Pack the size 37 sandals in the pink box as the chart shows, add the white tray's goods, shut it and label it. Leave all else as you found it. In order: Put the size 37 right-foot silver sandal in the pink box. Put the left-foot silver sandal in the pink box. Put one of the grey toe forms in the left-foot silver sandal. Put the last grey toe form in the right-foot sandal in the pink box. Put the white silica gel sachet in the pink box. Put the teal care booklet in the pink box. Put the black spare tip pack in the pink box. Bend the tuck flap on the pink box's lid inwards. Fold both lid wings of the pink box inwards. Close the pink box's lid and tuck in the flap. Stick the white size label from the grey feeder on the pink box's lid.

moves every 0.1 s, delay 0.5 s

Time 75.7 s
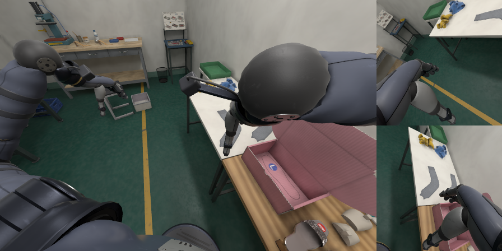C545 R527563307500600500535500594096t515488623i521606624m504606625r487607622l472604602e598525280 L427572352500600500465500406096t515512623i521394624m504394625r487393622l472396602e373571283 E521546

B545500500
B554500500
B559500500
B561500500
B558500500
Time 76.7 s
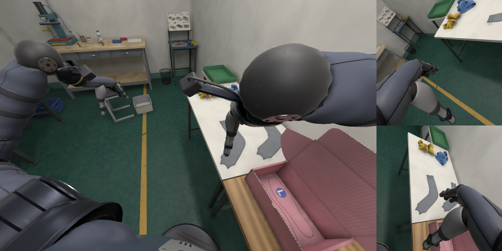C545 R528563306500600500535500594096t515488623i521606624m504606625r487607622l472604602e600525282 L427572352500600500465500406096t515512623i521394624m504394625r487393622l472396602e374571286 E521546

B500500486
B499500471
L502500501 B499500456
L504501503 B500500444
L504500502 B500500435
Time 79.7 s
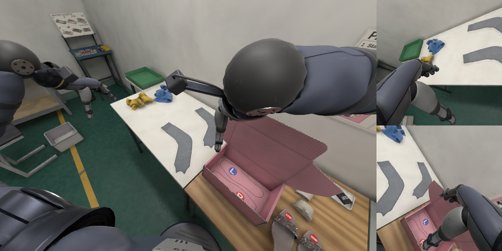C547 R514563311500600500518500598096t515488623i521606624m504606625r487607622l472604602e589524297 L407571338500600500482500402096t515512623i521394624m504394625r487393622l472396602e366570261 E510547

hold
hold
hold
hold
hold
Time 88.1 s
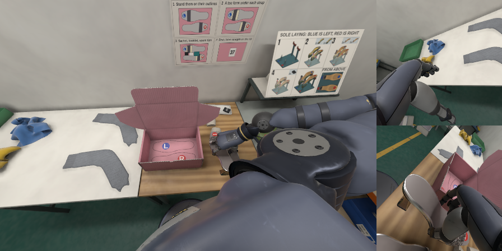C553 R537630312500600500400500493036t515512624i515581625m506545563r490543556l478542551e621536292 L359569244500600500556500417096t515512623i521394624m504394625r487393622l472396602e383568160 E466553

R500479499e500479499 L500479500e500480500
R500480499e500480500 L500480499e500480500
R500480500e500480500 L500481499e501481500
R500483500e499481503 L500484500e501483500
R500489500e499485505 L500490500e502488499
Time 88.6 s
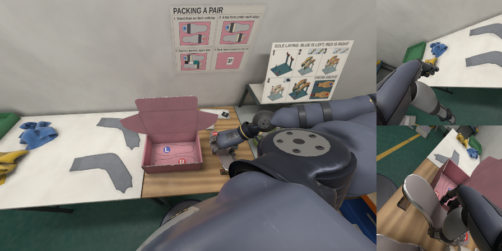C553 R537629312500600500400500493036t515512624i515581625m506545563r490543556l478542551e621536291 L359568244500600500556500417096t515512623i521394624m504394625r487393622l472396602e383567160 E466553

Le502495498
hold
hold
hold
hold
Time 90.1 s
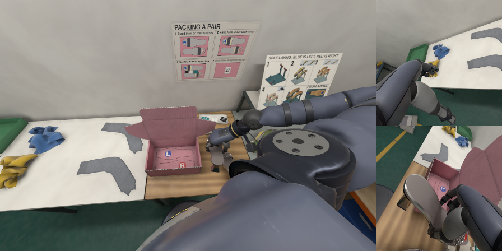C553 R528633317503599483402507521036t514512624i515581625m506545563r490543556l478542551e617544305 L359570244500600500556500417096t515512623i521394624m504394625r487393622l472396602e383569160 E466553

R477502506497517494500
R475501503500517493500
R474499502502518492500
R474499501503518492500
R473499501503517492500
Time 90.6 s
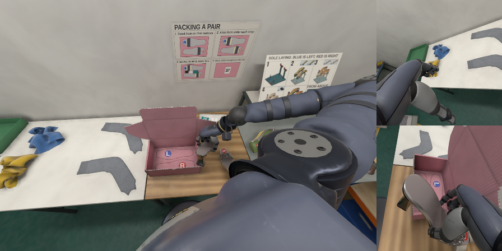C553 R518635322501595468414518548036t514512624i515581625m506545563r490543556l478542551e610551316 L359570244500600500556500417096t515512623i521394624m504394625r487393622l472396602e383569160 E466553

R473500501503517492500e457518531
R473502501504517493500
R472504499504517493500
R471508496505517494500
R471512493507517495500t503530494
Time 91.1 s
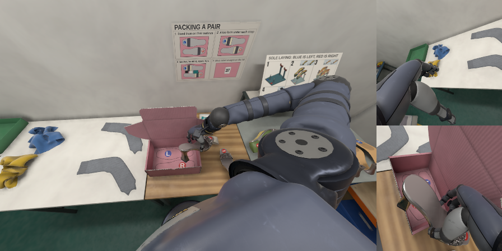C552 R505635324504595469435526571036t514512624i515581625m506545563r490543556l478542551e595562332 L359570244500600500556500417096t515512623i521394624m504394625r487393622l472396602e383569160 E466553

R471517490509516496500
R470521488511515498500
R470526487512515499500e442533494
R473530487511514499500e447531488
R483540492507509499500e467528486
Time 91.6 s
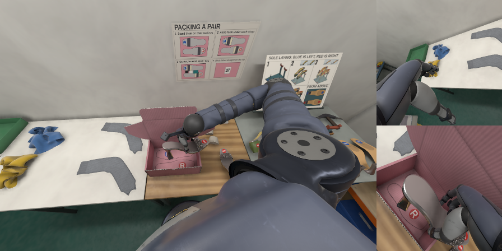C553 R490638323507597475465526590036t514512624i515581625m506545563r490543556l478542551e567574344 L359570244500600500556500417096t515512623i521394624m504394625r487393622l472396602e383568160 E466553

R493549496e486524486
R499553499501501500500e495521487
R501551501e498519487
R501540500e499514489
R501527500t501523496i502478496e499509493
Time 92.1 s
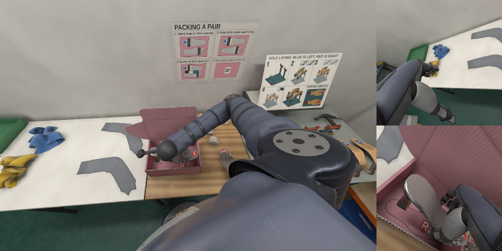C552 R474655318506600493493508599036t515512624i515581625m506545563r490543556l478542551e540591340 L359570244500600500556500417096t515512623i521394624m504394625r487393622l472396602e384568160 E466553

R500513500t501508500i501492500
Rt500499500i500501500
Rt500498500i500502500
Ri500502500
hold
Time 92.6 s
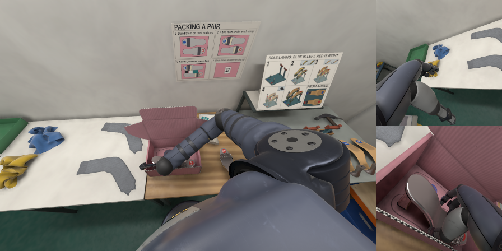C553 R473678317506600493494507600036t515512624i515581625m506545563r490543556l478542551e537600333 L358570244500600500556500417096t515512623i521394624m504394625r487393622l472396602e383569160 E466553

hold
Rt500504500i501497500m500499512r500497510l501497509
Rt500509500i501491500m500499510r500498509l501497508
R500496500t500515499i501486499m500500504r500499504l501499503
R499477502t501514499i501486499m500500497r500500497
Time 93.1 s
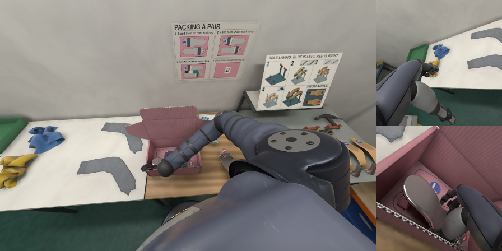C553 R474680318506600493493507600040t515509624i515584626m506545563r490543556l478542551e537601333 L359570244500600500556500417096t515512623i521394624m504394625r487393622l472396602e383568160 E466553

R498456504t501509499i501491499m500500498r500500498l501500498
R500446504499499500500t500503500i500497500m500500502r500500501l500499501e505477516
R507449503498498500500t500499500i500501500m500500503r500500502e511474517
R524462504496495502500t500499500r500500502l500500502e533474515
R542476505493492503500e557473511
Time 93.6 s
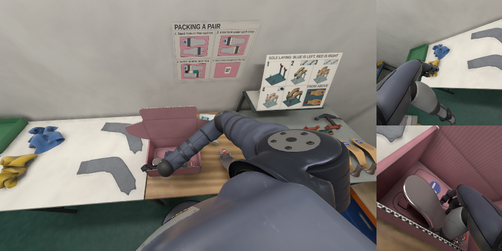C553 R474676318506600493493507600037t515512625i515582626m506544570r490541562l479540556e538599334 L359570244500600500556500417096t515512623i521394624m504394625r487393622l472396602e383568160 E466553

R552485505491490504500t500498500i500503500m500500501r500500502l500500501e572469504
R555489505491490504500t500496500i500504500m500500502l500500501
R554491505491490504500i500504500l500500501
R552490505491490503500t500496500i500504500r500500501l500500501
R552489507493490502500
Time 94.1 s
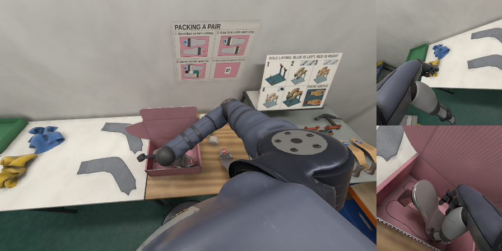C552 R481654320504599489488511599038t515511625i515583626m506543572r490540564l479539557e553586342 L359570244500600500556500417096t515512623i521394624m504394625r487393622l472396602e384569160 E466553

R552489510495490501500t500497500i500503500
R551490514497490500500
R550490517500491498500t500497500i500503500
R548490521503492496500
R546489523505492495500t500497500i500502500
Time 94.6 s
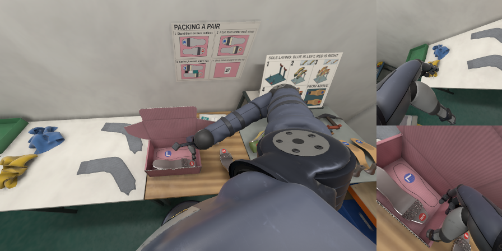C553 R509648322502596474468525591045t515506625i515588626m506543574r490540565l478539559e593566332 L358570244500600500556500417096t515512623i521394624m504394625r487393622l472396602e383568160 E466553

R545490525506491494500e520480465
R543492528506490494500t500498500i500502500
R536496535506488494500
R528501540504486494500t500498500
R514508544501484495500
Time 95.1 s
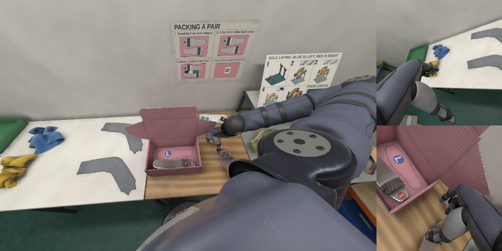C552 R536642331509596474454527585050t515503625i515592626m506543574r490540566l478539559e614547310 L358570244500600500556500417096t515512623i521394624m504394625r487393622l472396602e383568160 E466553

R501513546499482496500
R490517545497481496500
R483519543496482497500
R480520541495482498500
R480520541496482498500
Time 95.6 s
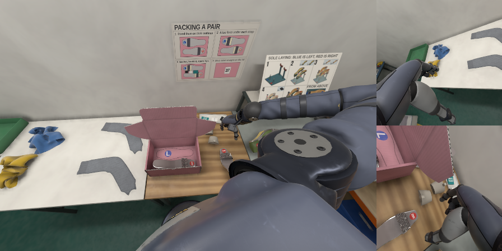C552 R556640350524596487439525575054t515500625i515594626m506543574r490540566l478539559e616544306 L358570244500600500556500417096t515512623i521394624m504394625r487393622l472396602e383568160 E466553

R482519539498481499500
R483516535499481502500
R486512527502483505500
R489508520505484507500
R493505513507485509500e495504503
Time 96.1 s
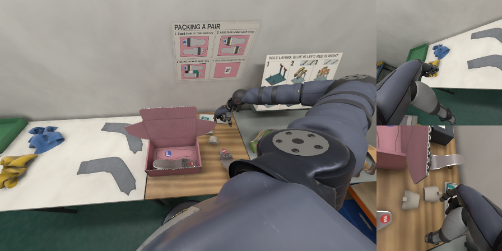C552 R548651376533594490418534545055t515499625i515594626m506543574r490540566l478539559e603558325 L359570244500600500556500417096t515512623i521394624m504394625r487393622l472396602e383568160 E466553

R493503509507486511500
R494502508507487512500
R494503507507487512500
R494503508508487511500
R495503508507487511500
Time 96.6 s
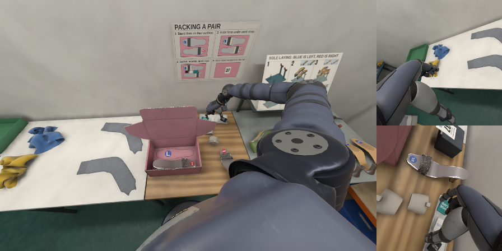C553 R541658390527596501406526520055t515499625i515594626m506543574r490540566l478539559e593565332 L359570244500600500556500417096t515512623i521394624m504394625r487393622l472396602e383568160 E466553

R497501505505492507500
hold
hold
hold
R481502499497500500500
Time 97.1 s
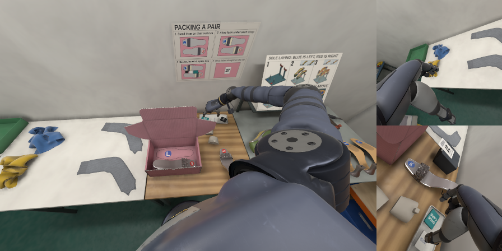C553 R536659395501598519400502495055t515499625i515594626m506543574r490540566l478539559e592571331 L359570244500600500556500417096t515512623i521394624m504394625r487393622l472396602e383569160 E466553

R462504499495500500500
R453505499494500499500
R453505500494501499500
R454505500495501499500e468508515
R456507498495501500500e467508514
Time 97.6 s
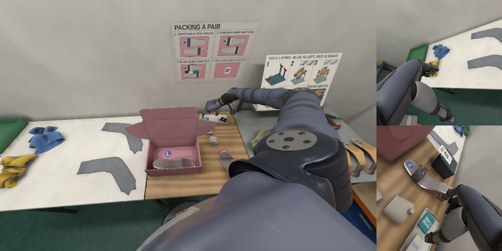C552 R533660396498598520400500493055t515499625i515594626m506543574r490540566l478539559e590572332 L358570244500600500556500417096t515512623i521394624m504394625r487393622l472396602e383569160 E466553

R459513498497500500500
R465520498498500500500
R479514499
R493505500
hold
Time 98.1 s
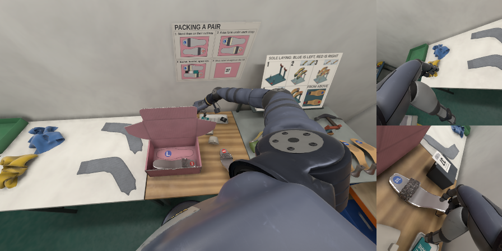C552 R508663395499600509400500495055t515499625i515594626m506543574r490540566l478539559e574578340 L359570244500600500556500417096t515512623i521394624m504394625r487393622l472396602e383568160 E466553

hold
hold
hold
R499515500
R500529499500499500500
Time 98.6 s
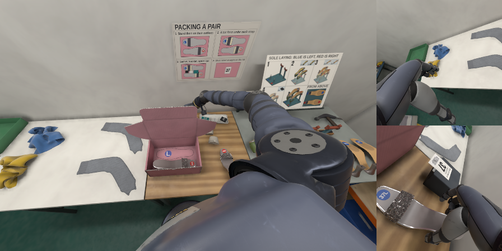C553 R498668394500600507400500495055t515499625i515594626m506543574r490540566l478539559e565582341 L359570244500600500556500417096t515512623i521394624m504394625r487393622l472396602e384568160 E466553

R500531498
R500523500
R500512500
R500504499
hold
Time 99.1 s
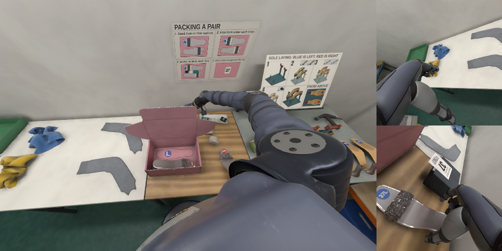C552 R498673394500600507400500494055t515499625i515594626m506543574r490540566l478539559e561586340 L359570244500600500556500417096t515512623i521394624m504394625r487393622l472396602e383568160 E466553

Rt500503500i500498500
Rt500511500i500490500
Ri500490500
Rt500510500i500490500
Rt500510500i500490500
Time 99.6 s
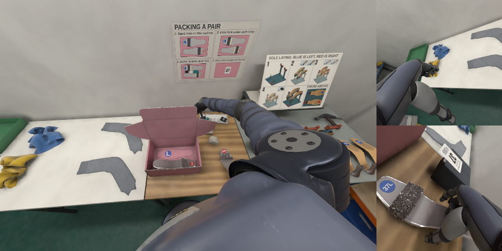C552 R498681394499600507400500494055t515499625i515594626m506543574r490540566l478539559e557591339 L359570244500600500556500417096t515512623i521394624m504394625r487393622l472396602e383568160 E466553

Rt500499500i500498500
Rt500508499i501491499m500500499r500500499
Rt501519497i502481497m500500497r500500497l501501498
Rt502529495i503473495
Rm500500497r500500497l501501497
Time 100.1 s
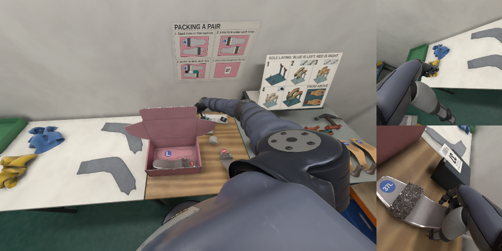C552 R498681394499600507400500494038t515510625i515583626m506543574r490540566l478539559e557591339 L359570244500600500556500417096t515512623i521394624m504394625r487393622l472396602e383568160 E466553

Rt502531494i503470493m500500497r500500497
Rm500500497l500500498
Rm500500497r500500497l500500498
R500498500
R500490500m500500497r500501497l500501498
R501480501
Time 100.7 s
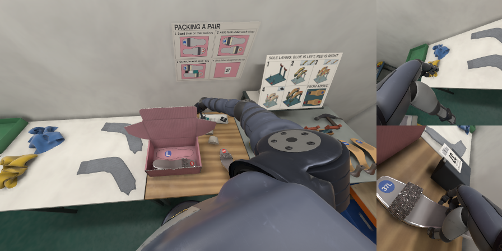C553 R498681394499600507400500494036t515512624i516581626m506544570r490540562l479540556e557591339 L359570244500600500556500417096t515512623i521394624m504394625r487393622l472396602e383568160 E466553

R506468501m500500497r500501498l500501498e521477508
R512461500
R524462501
R531471501t503531494m500501499r499501499l500501499
R522483502
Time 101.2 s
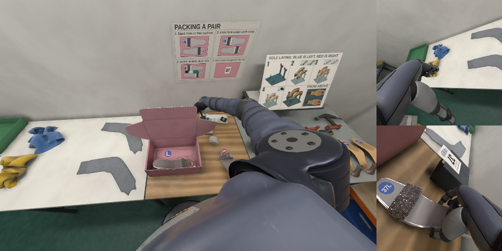C553 R499675394500600507400500494036t515512624i516581625m506544565r490541558l478541553e560588339 L359570244500600500556500417096t515512623i521394624m504394625r487393622l472396602e383568160 E466553

R508495501
R500500500
hold
hold
hold
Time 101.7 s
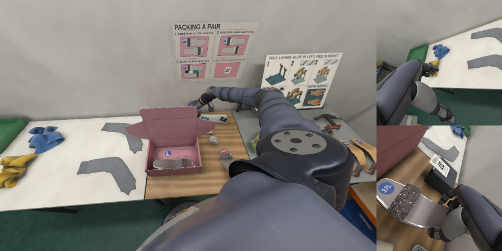C552 R509661395499600508400500494036t515512624i516581625m506544563r490542556l478542551e574577340 L358570244500600500556500417096t515512623i521394624m504394625r487393622l472396602e383568160 E466553

hold
R501498500
hold
hold
hold
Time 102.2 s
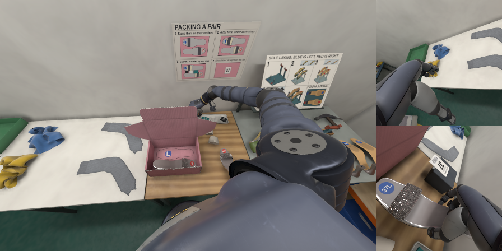C553 R509661395499600507400500494036t515512624i516581625m506545563r490542556l478542551e575577340 L359570244500600500556500417096t515512623i521394624m504394625r487393622l472396602e383568160 E466553

hold
R522497495500506495500
R543494491501512490500
R553492489501515489500
R552492488501515489500
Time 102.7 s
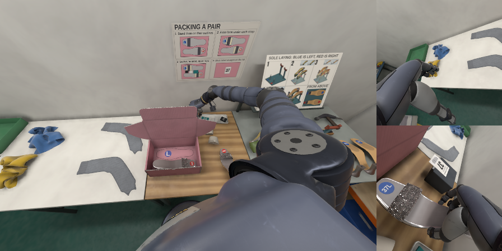C553 R510661395499600507400500494036t515512624i516581625m506545563r490542556l478542551e575577340 L359570244500600500556500417096t515512623i521394624m504394625r487393622l472396602e383568160 E466553

R551491487501515489500
R547491485500516490500
R542490479499517492500
R536488471499517494500
R527486461498518496500
